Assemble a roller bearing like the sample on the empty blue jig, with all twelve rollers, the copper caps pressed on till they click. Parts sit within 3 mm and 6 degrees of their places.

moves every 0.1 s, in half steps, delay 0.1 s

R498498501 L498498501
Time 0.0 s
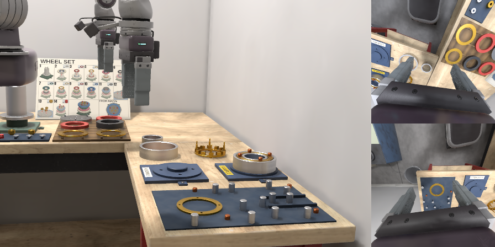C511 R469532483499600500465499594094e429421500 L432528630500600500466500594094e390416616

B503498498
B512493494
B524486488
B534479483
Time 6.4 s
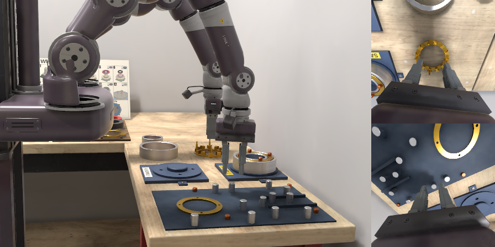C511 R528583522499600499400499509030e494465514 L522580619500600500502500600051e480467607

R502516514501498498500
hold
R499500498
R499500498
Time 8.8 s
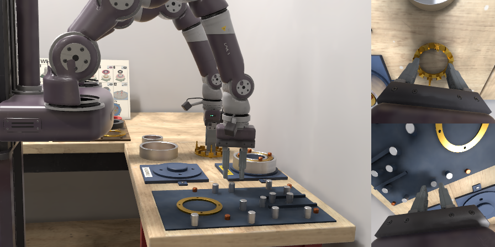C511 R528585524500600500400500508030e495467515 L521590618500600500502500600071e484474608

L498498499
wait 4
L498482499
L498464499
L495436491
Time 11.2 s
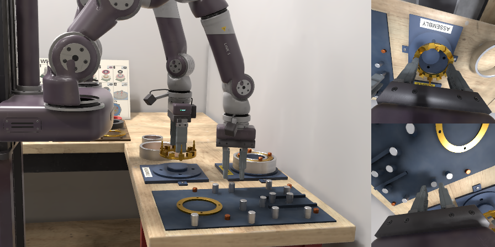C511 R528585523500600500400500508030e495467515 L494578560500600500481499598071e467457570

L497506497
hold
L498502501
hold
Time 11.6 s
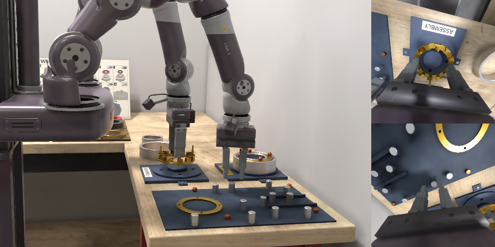C511 R528585523500600500400500508030e495467515 L494580559500600500481500598071e467458570

hold
hold
L502500499
L503504497
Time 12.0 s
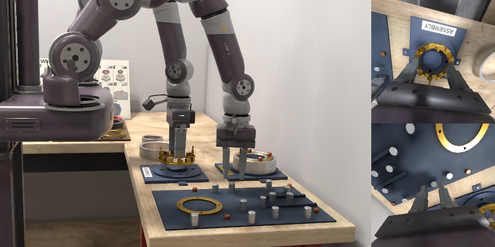C511 R528585523500600500400500508030e495467515 L494580559500600500481500598071e468458569

L501510498500502500500
L500514500
L498516501
L498516501
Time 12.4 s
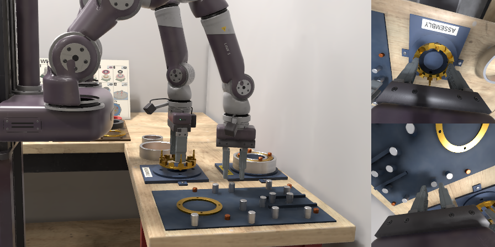C511 R528585523500600500400500508030e495467515 L494584559499600500482500598071e470461569

L498512501499500498500
L498508501
L498506501
L498504501
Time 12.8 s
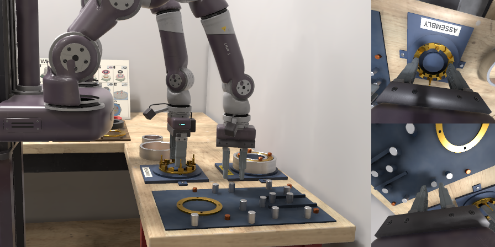C511 R528585523500600500400500508030e495467515 L494587559500600500482500598071e471463568

L498502501
hold
hold
R494508495 L498500501500498500490
R491518490 L498500501500498500490
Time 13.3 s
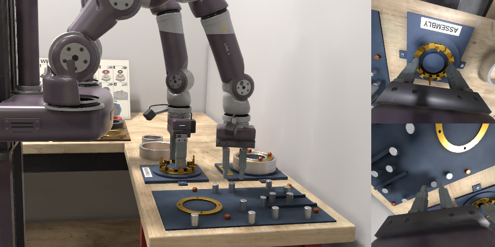C511 R528586523500600500400500508030e496467515 L495587559500600500481500598061e471463568

R491526492 L498500501500498500490
R495526497 L498500501500500500495
R498514499
R498504501
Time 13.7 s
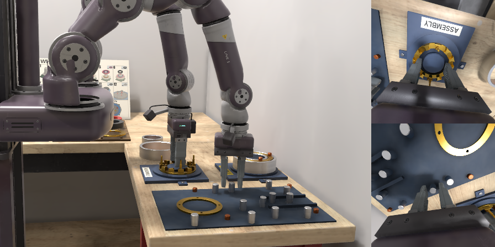C511 R527591522500600500400500508030e497471515 L495587559500600500481500598056e472463568

hold
R498498501500500500480
hold
hold
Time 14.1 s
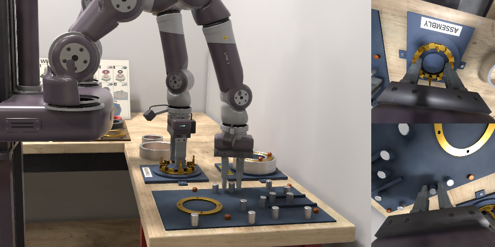C511 R527591522500600500400500508015e498471515 L495587559500600500481500598056e472463568

hold
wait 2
L498486501
L498470501
L498458501
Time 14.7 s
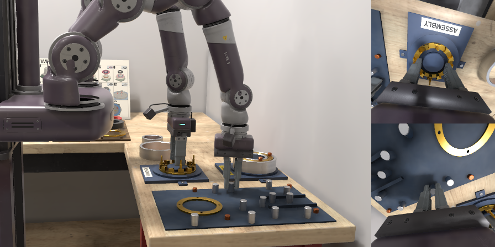C511 R527591522500600500400500508015e498471515 L495584559500600500481500598056e470461569

R498494501 L495458506500502500503
R498480501 L487472535500508500500
R497462503 L479488569500514500506
R487438520 L472496594500520500500
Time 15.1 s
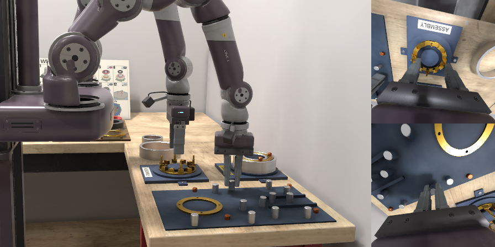C511 R527587522500600500400500508015e496468514 L492578566500600500486500599062e466455574

R475422541 L469498605502524499504
R457436567 L466498610502526499500
R447464587 L466498610502526499504
R442486599 L466500610502524499500
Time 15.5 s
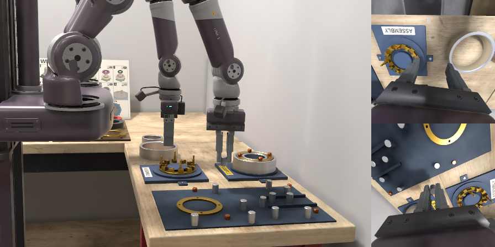C511 R520575535501600499400501508015e486458521 L485578588500600499505501600070e465453589

R440496599 L469498607502524501503
R442500592502502501500 L471498598502522501500
R449500580 L474498587502520499500
R463500557 L479500563502514499500
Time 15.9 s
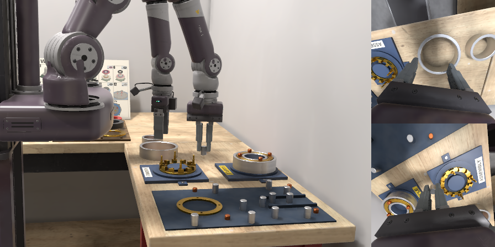C511 R507574555500600499400501509015e479458532 L479577611500600499522501598073e461452604

R477502534 L486502538502508501500
R489504514 L492502517502504501500
R497504503
R498504499
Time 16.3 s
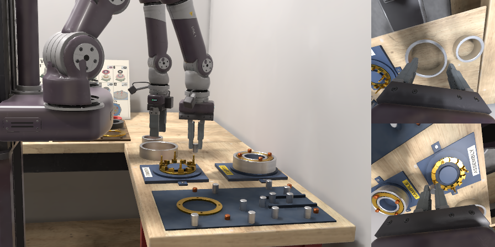C511 R506575558500600500400500509015e478459535 L478578615500600499524501597073e461453608

hold
R498500499
hold
hold
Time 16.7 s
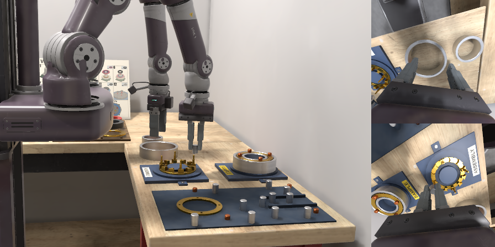C511 R505576558500600500400500509015e478459535 L477578615500600500524500597073e461453607

R495504491500498500500
R491510484
R494526487
R496538495
R499536498
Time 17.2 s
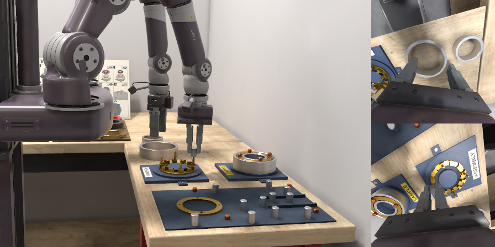C511 R504580556500600500400500508015e480462536 L477578614500600500524500597073e461453607

R499528498
R498520499
R498514499
hold
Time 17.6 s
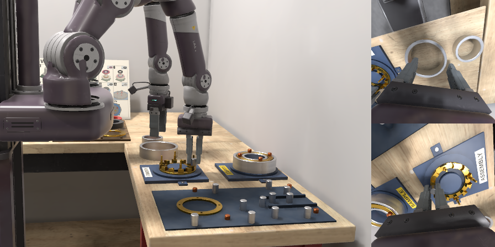C511 R504586556500600500400500508015e482466537 L477578614500600500524500597073e461453607

hold
R499500498500500500510
R499500498500500500507
R499498498
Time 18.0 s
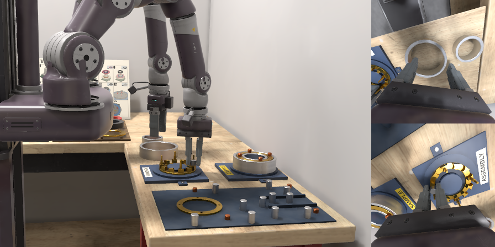C511 R504587556500600500400500508025e482466538 L477578614500600500524500597073e461453607

R498484499
R498470499
R498458499
R500456494
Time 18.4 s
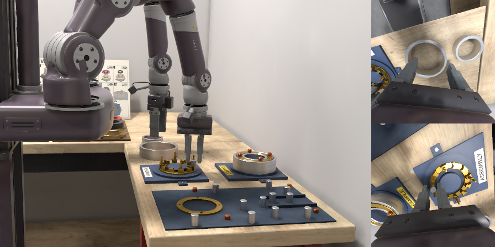C511 R504583556500600500400500508022e480462536 L477578615500600500524500597073e461453607

R507472475500510500500
R515490452500522500503
R519496436500528500500
R521498425500532500505
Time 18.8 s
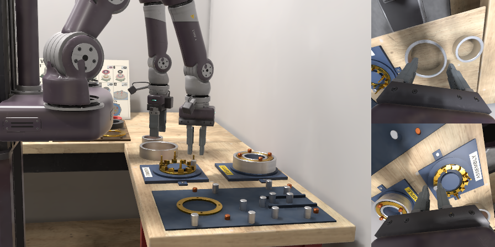C511 R507578548500600500402500521025e480459529 L477578615500600500524500597073e461453607

R523498422500536500500
R522500420498536501500
R522502420498534501500
R523508422498532499500
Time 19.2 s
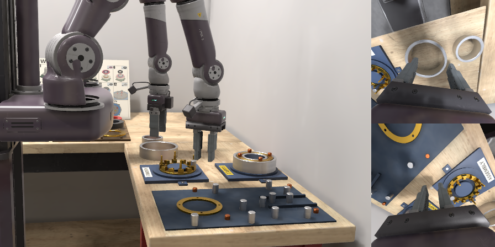C511 R512578534499600500410499543027e485458519 L477578614500600500524500597073e461453607

R519522432499524498500
R516534443500516500503
R509532462
R506522477498502499500
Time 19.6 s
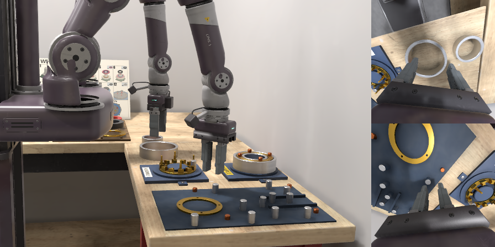C511 R516583520499600501418499557030e490462513 L477578614500600500524500597073e461453607

R500510492
hold
hold
hold
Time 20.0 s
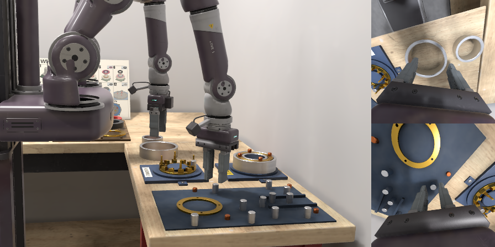C511 R516585519500600500418500557030e491463513 L477578614500600500524500597073e461453607

hold
R499512498
R498522499
R498526499
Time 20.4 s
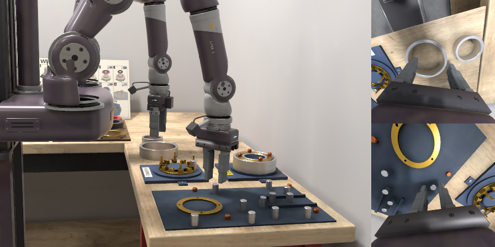C511 R516588519500600500418500557030e493465513 L477578614500600500524500597073e461453607

R498520501
R498512501
hold
hold
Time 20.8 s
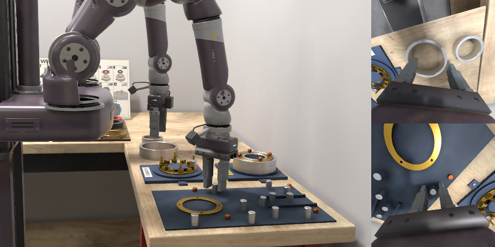C511 R516591519500600500418500557030e494468514 L477578614500600500524500597073e461453607

R498498499500500500480
hold
hold
hold
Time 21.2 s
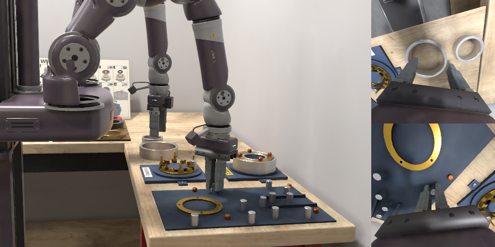C511 R516591519500600500418500557015e494468513 L477578614500600500524500597073e461453607

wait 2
R500484500
R498466501
R493444512
R485430527
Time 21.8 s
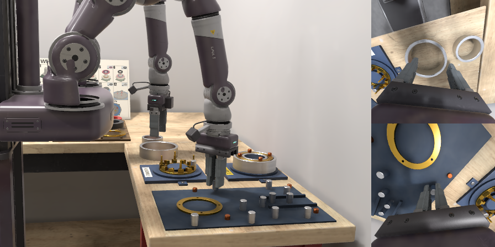C511 R516586519500600500418500557015e490462513 L478578614500600500524500597073e461453607

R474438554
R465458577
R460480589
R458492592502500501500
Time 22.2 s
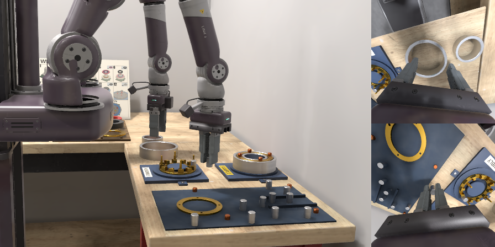C511 R511575532500600499418501557015e481455521 L477578614500600500524500597073e461453607

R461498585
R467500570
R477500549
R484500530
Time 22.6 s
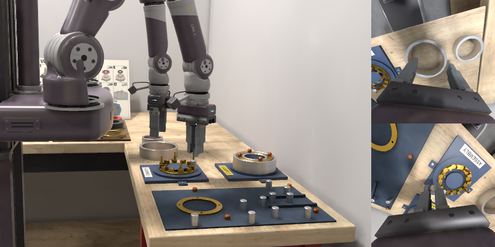C511 R503575549500600499418501557015e477456530 L477578615500600500524500597073e461453607

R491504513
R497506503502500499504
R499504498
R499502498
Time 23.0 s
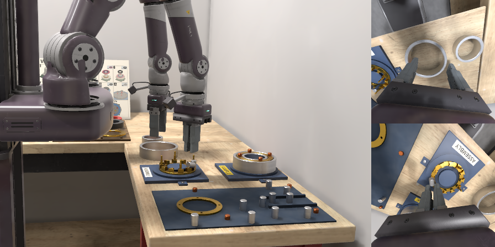C511 R502576551500600500418500557010e477457531 L477578614500600500524500597073e461453607

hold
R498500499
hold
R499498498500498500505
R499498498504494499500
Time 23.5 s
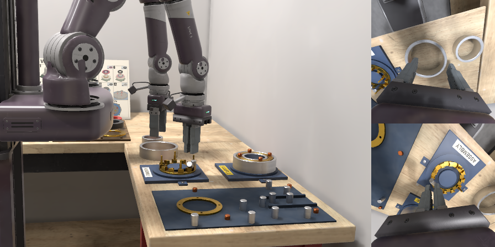C511 R502576551500600500418500557010e477457531 L477578614500600500524500597073e461453607

R500500500507490496500
R498502501513482494500
R498502501519474492506
R498502501520470490500
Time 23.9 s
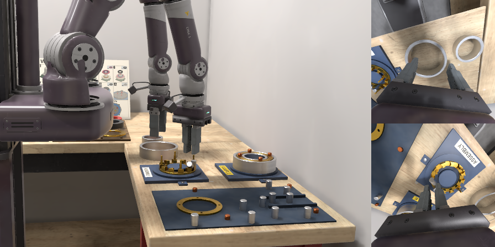C511 R502577551502600508412499547021e476457528 L477578615500600500524500597073e461453607

R498502499520470490504
R498502501520472490500
R498502501516476491500
R498506499511482495500
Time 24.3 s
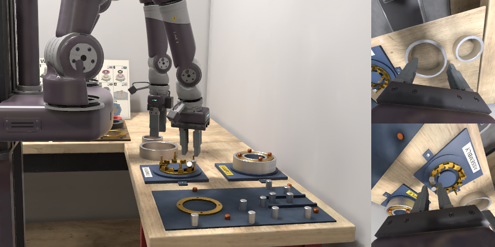C511 R502578551506597523404500528025e471460520 L477578614500600500524500597073e461453607

R498508499506490498500
R498508501
R498504501
R498504499500498500500
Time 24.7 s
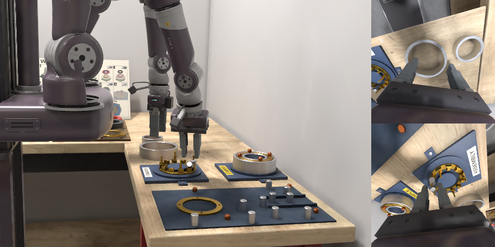C511 R502579551506596527403500522025e470463519 L477578614500600500524500597073e461453607

hold
hold
hold
hold
R498510499500498500500
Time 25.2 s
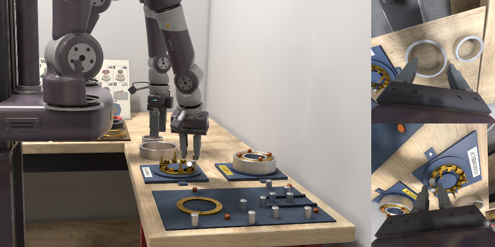C511 R502580551506596527402500521025e470463519 L477578614500600500524500597073e461453607

R498520499500496500500
R498524499
R498522499
R498514499
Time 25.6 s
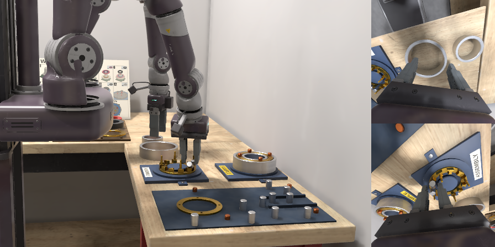C511 R502584551505596527402500520025e472468520 L477578614500600500524500597073e461453607

hold
hold
R498498499501498498485
hold
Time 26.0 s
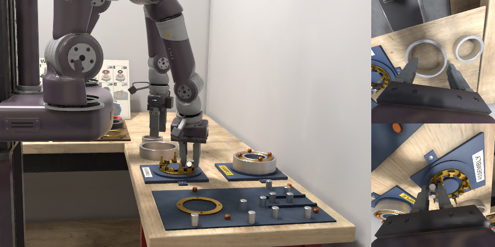C511 R502586551506596527402500519025e471469519 L477578614500600500524500597073e461453607

R498498499500500500500
hold
hold
hold
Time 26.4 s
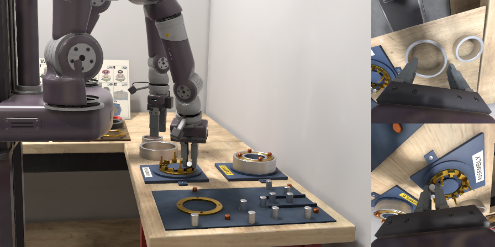C511 R502586551505596527402500519015e471468519 L477578614500600500524500597073e461453607

R499490498
R499482498
R498472499
R498464501
